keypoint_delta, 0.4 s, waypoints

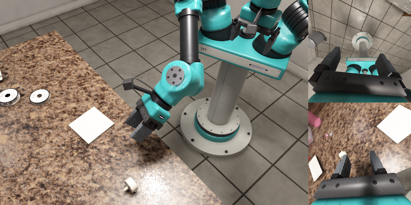R -48 576 396, -64 66 -39, -29 26 92, 52. L 290 440 619, 0 100 0, -77 0 64, 94. Camera 680, 1 76 65, 100 -1 0

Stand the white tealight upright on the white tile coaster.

R486560432554476452510483426
